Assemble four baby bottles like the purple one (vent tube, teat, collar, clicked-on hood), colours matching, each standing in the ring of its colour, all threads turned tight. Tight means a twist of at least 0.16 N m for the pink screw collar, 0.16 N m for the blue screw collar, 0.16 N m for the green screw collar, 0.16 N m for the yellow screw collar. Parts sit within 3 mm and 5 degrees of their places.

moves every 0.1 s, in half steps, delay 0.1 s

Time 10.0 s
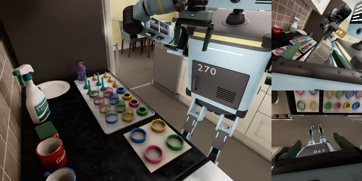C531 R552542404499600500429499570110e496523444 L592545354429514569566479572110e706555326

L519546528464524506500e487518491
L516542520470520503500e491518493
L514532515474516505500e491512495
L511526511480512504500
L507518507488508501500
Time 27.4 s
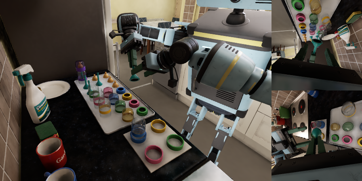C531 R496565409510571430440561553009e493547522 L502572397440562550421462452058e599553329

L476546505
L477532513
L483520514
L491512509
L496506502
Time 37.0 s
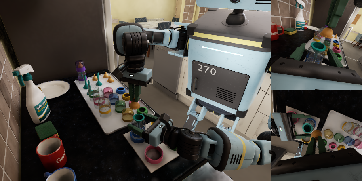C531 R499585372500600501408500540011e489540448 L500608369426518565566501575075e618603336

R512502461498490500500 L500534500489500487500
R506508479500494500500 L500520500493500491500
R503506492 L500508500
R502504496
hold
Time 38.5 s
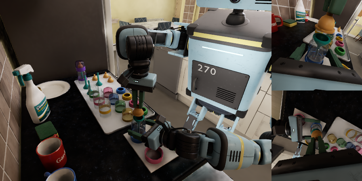C531 R501587366500600501406500534011e492541442 L500613369427527563566500575075e617601334

R504510498
R502512500
R500516500
R498518500
R498512500
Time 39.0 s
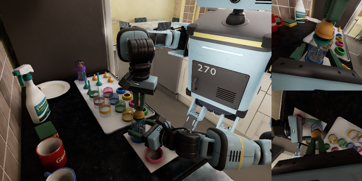C531 R502590366500600501406500534011e492543442 L500613369427527563566500575075e617601334

R500506500
hold
hold
R500500500
hold
R500500500500500500515
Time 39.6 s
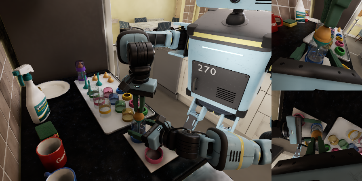C531 R502591366500600501406500534013e492543442 L500613369427527563566500575075e617601334

hold
hold
hold
R500498500500500500540
R500490500500500500540
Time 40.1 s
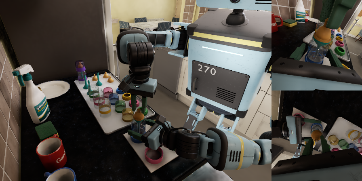C531 R502591366500600501406500534047e492543442 L500613369427527563566500575075e617601334

R498478504498500500531 L500500502498500500495
R496468517
R491468531500502502500 L502500502
R486480556502506500500 L502500502
R478496579500506500500e472492573 L502500502500500500480
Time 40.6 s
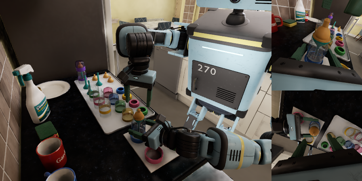C531 R500585373499600500407499536071e489540449 L501613370427527563566501575070e618601334

R474512591500506500500
R474526595500508500500
R474536595502508500500
R476538593502506500500
R476538591500508500500
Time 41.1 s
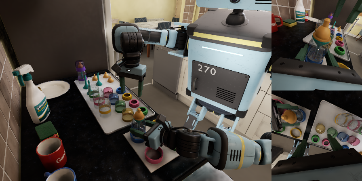C531 R492593401499600500410499543071e483544475 L501613370427527563566501575055e618601334

R474538591500508500500
R474538593500508498500
R476538593502506500500
R476538591502506500500
R476538593500508500500
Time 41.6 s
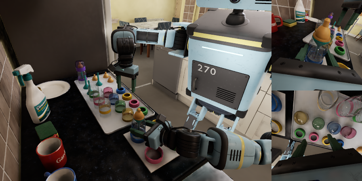C531 R486602424499600500412499548071e485550501 L501613370427527563566501575055e618601334

R474538593500508500500
R474538591500508500500
R475536589502506500500
R477534585502506500500
R480532573500506500500
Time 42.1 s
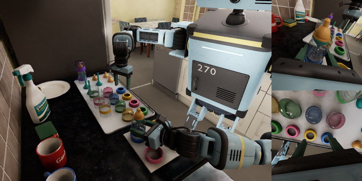C531 R479613449500600501416499554071e494554525 L501613370427527563566501575055e618601334

R484528556500504500500
R490520535
R496514519500502502500
R499508508
R498502504
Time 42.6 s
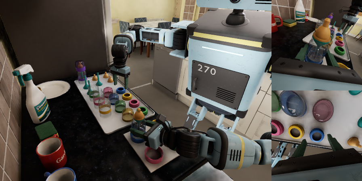C531 R476618458499600500417499556071e499554532 L501613370427527563566501575055e618601334

hold
R500500500
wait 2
R500512498
R502524498
R502532500500500498500
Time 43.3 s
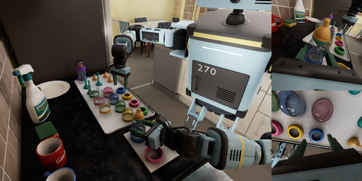C531 R476620458499600500417499556071e499554531 L501613370427527563566501575055e618601334

R500532500
R500526500
R500516500
R500506500
R500502500
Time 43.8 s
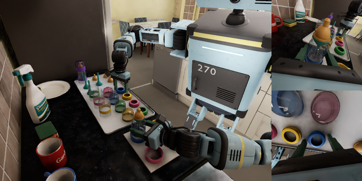C531 R476626458500600500417500556071e499555530 L501613370427527563566501575055e618601334

R502500500500500500479
hold
R500500500
hold
hold
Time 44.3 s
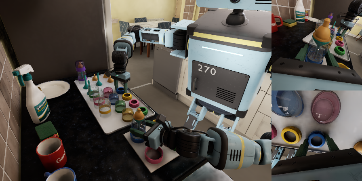C531 R476626458500600500417500556057e498555530 L501613370427527563566501575055e618601334

hold
R500488500
R500474498
R503456492
R506444477500498500500
R513444450500494500500
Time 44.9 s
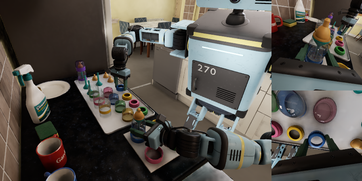C531 R477618456500600500417500556057e498554530 L501613370427527563566501575055e618601334

R520448425500492500500e462488442
R525454413500490500500e456484424
R524456409500490500500 Le500496496
R526460409500490500500
R526458405500490500500
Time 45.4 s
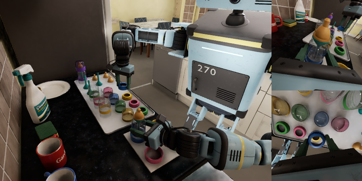C531 R484603430499600501412499547057e487550510 L500613370427527563566501575055e618600333

R526464405500490498500
R526460403498490500500
R526462407500490500500
R526462407500490500500
R526462407500490500500
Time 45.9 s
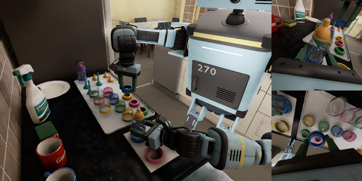C531 R491594406500600501408499539057e482546482 L501613370427527563566501575055e618600333

R526460405498488500500
R526462405498488500500e514474404
R526466405500490500500e522472403
R526476405500490500500
R524488409498490500500
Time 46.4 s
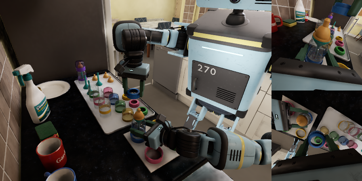C531 R498584380500600501405500530057e487540455 L501613370427527563566501575055e618600333

R520508425498492500500
R516522444498494500500
R509540467500496500500
R504548485
R502542496
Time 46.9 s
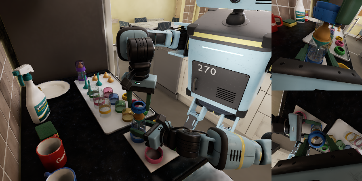C531 R502593366500600501403500525057e492543442 L501613370427527563566501575055e618600333

R500524498
R500512500
hold
hold
hold
R500504502
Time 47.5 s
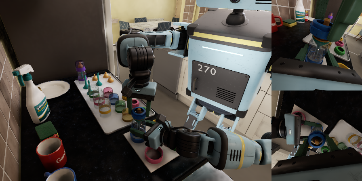C531 R502595366500600501403500525057e492545442 L501613370427527563566501575055e618600333

R500508502
R500510502
R500510502
R500510502
R500510500
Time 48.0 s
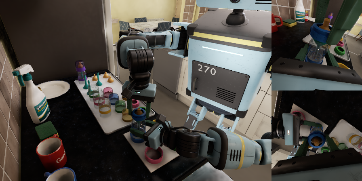C531 R502598367500600501403500525057e491546443 L501613370427527563566501575055e618600333

R500510498
R500510498
R500508500
R500504500
hold
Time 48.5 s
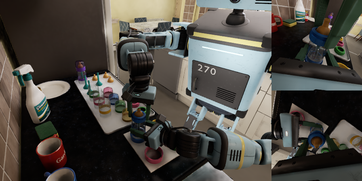C531 R502599366500600501403500525057e491547443 L501613370427527563566501575055e618600333

hold
R500502500500544500500
R500504500500588500500
R500504500500604500500
R500504500500604500500e500492500
R500504500500604500500
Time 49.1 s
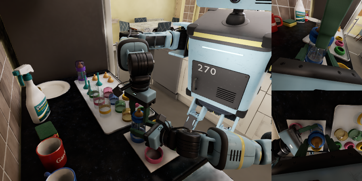C531 R502599366500600500443499582057e491547443 L501613370427527563566501575055e618600333

R500504500500606500500
R500504500502606500500
R500504500502606500500
R500504500500606500500
R498504500500606500500
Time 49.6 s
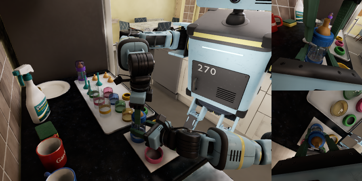C531 R502600366499600500537500593057e491546443 L501613370427527563566501575055e618600333

R498504500502606500500
R500504500502606500500e502490498
R500504500502606500500
R500504500502606500500
R500504500500606498500
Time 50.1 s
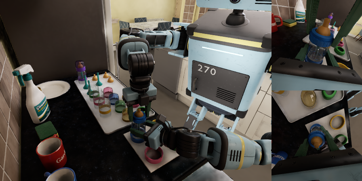C531 R502600366499600500599501510057e492544442 L501613370427527563566501575055e618600333

R500504502500606498500
R500504502500606498500
R500504500502604498500
R500504500502604498500
R500504502500606500500e502490500
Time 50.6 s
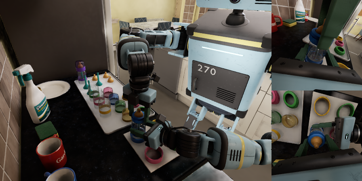C531 R501600366499600501571501429057e492544442 L501613370427527563566501575055e618600333

R500504502500606500500
R500504502500606498500
R500504500500606498500
R500504500502604500500
R500504500502604500500
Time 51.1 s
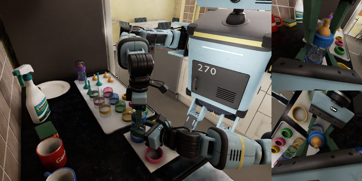C531 R501600366499600501470500405057e492542443 L501613370427527563566501575055e618600333

R502504502500604500500
R500504502500604500500e500488502
R500504502500598500510
R500504500500562500500
hold
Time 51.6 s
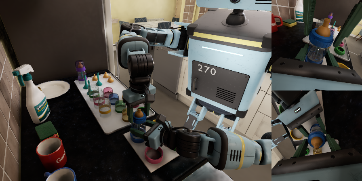C531 R501601366499600500412499452067e492540443 L501613370427527563566501575055e618600333

R500498500
R502498500500494500500
R500500500500458500500
R500500500500418500500
R500500500500402500500
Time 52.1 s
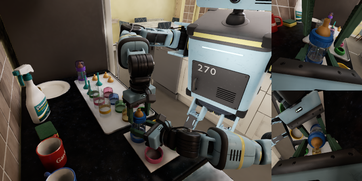C531 R502600366499600500438500421067e492540443 L501613370427527563566501575055e618600333

R500500500500400500500
R500500500500398500500
R500500500500400500500
R500500500498400500500
R500502500498400500500e498500502
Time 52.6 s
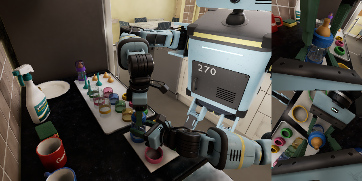C531 R502600366499600500519500402067e492543443 L501613370427527563566501575055e618600333

R500500500500398500500
R500500500500398500500
R500500500500398500500
R500500500500400500500
R500500500498400500500
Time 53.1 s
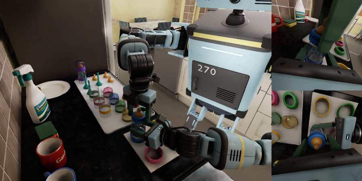C531 R502600366499600501592501460067e492544443 L501613370427527563566501575055e618600333

R500500500498400500500
R500500500500400500500
R500500500500398500500
R500500500500398500500e500500502
R500500500500400500500
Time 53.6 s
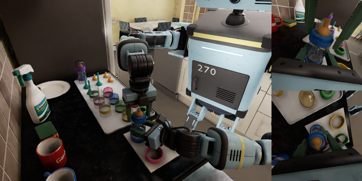C531 R502601366499600501585500552067e491546443 L501613370427527563566501575055e618600333

R502500498498400500500
R500502500500406500500
R500500500500442500500
R500500500500480500500
hold
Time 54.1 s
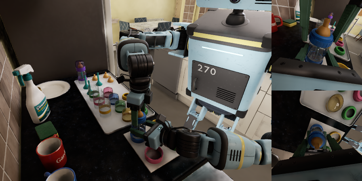C531 R502601366499600500537500593067e491546443 L501613370427527563566501575055e618600333

R500500500500500500484
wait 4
R500500500500500500494
hold
hold
R500500500500542500500
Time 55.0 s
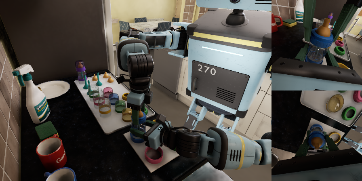C531 R502601366499600501541500591056e491546443 L501613370427527563566501575055e618600333

R500500500500586500500
R500500500500600500500e500490502
R500500500500600500500
R500500500500602500500
R500500500500602500500
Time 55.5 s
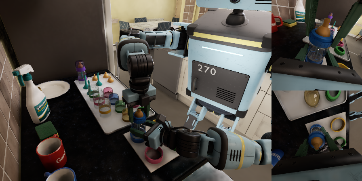C531 R502601366499600500596501529056e491545443 L501613370427527563566501575055e618600333

R500500500500602500500
R500500500502600500500
R500500500502600500500
R500500500500602500500e502490500
R500500502500602500500
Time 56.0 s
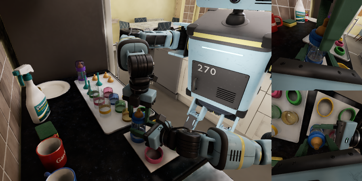C531 R502601366499600500579501439056e492544443 L501613370427527563566501575055e618600333

R500500502502600500500
R500502500502600500500
R500500500502602500500
R502500500500602500500
R502500502500600500500e500488500
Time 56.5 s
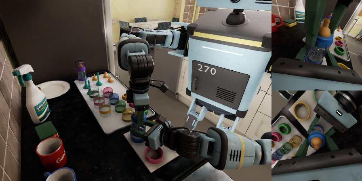C531 R502601366499600500486500401056e492543443 L501613370427527563566501575055e618600333

R500500500502600498500
R500500500502602498500
R500500500500602498500
R502500502500594500510
R502500500500558500500
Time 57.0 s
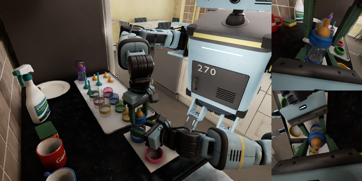C531 R502601366499600500414499449063e492540443 L501613370427527563566501575055e618600333

R500500500502520498500
hold
R500500500500494500500
R502500500498458500500
R500500500500418500500
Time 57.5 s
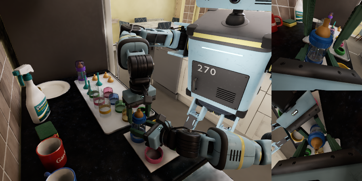C531 R502601366499600500425500434066e492541443 L501613370427527563566501575055e618600333

R498500502500402500500
R500500500498400500500
R500500500498400500500e500500500
R500500500500400500500
R500500500500398500500
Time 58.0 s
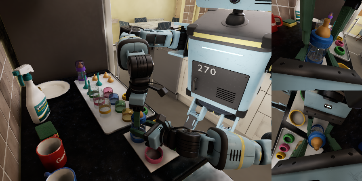C531 R502601366500600501510501400066e492542443 L501613370427527563566501575055e618600333

R500502500500398500500
R500500500498400500500
R500500500498400500500
R500500500500398500500
R500498500500398500500
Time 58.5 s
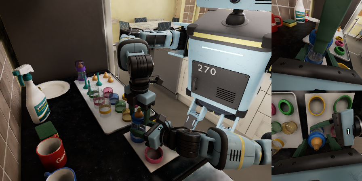C531 R502601366500600501582501443066e492545443 L501613370427527563566501575055e618600333

R500500500498400500500
R500500500498400500500e500498502
R500500500500400500500
R500500500500398500500
R500504500500398500500
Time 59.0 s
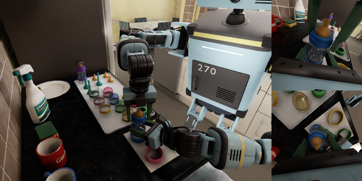C531 R502601366500600501594500534066e492545443 L501613370427527563566501575055e618600333

R500498500498400500500
R500498500498400500500
R500500500500406500500
R500500500500442500500
R500500500500480500500
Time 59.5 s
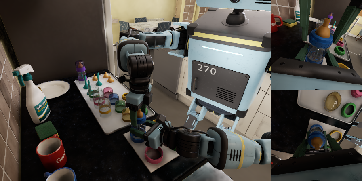C531 R502601366500600501539500592066e491547443 L501613370427527563566501575055e618600333

hold
R500500500500500500484
hold
hold
hold
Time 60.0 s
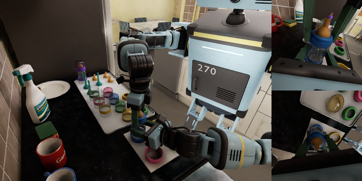C531 R502601366500600501538500593057e491547443 L501613370427527563566501575055e618600333

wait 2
R500500500500546500500
R500502500500592500500e500490500
R500502500500608500500
R500500500500608500500
R500500500500608500500
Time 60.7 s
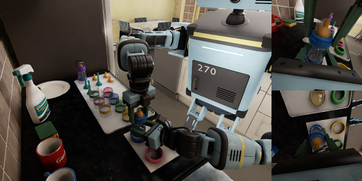C531 R502601366499600500595500533057e491545443 L501613370427527563566501575055e618600333

R500502500502610500500
R500502500502610500500
R500502500500610500500
R500502500500608500500
R500502500502608500500e502490498
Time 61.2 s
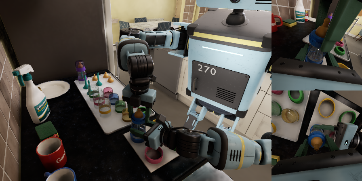C531 R502601366499600500576501435057e491545443 L501613370427527563566501575055e618600333

R500502500502610500500
R500502500502604500500
R500502500500578500500
R500500500500552500500
R500500500500538500500
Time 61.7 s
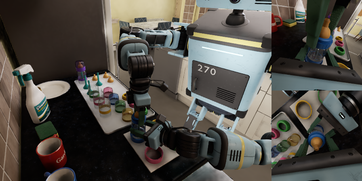C531 R502601366499600500516500401057e492543443 L501613370427527563566501575055e618600333

R500500500502536500500
R500500500502536500500
R500502500500534500500
R500502502500534500500
R500500500500536498500
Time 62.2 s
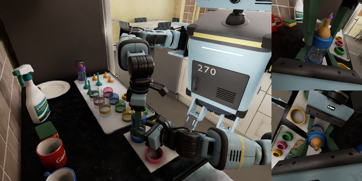C531 R502602366499600500479500402057e492543443 L501613370427527563566501575055e618600333

R500500500502536498500
R500500500502534500500
R500502500500534500500
R500502502500534500500
R500500502500526500500
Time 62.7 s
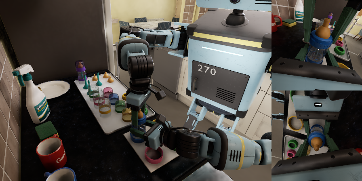C531 R502602366499600500450499414057e492542443 L501613370428527564566501575055e618600333

R500500500502518500500
R500500500500494500500 L500500500500500500500
hold
hold
hold
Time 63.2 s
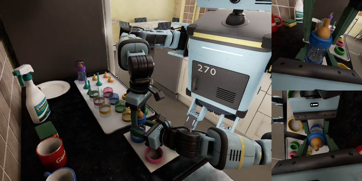C531 R502602366499600500450499413057e492542443 L501613370427527563566501575055e618600333

hold
R500500500500498500512
hold
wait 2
R500494500
R500484500
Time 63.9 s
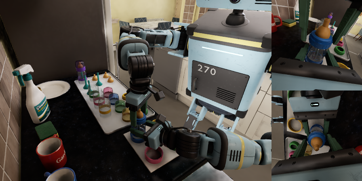C531 R502602366499600500451499413069e492542443 L501613370428527564566501575055e618600333

R500466500
R500444500500500500503
R498434504
R493440513500498500500
R485456530500494500500
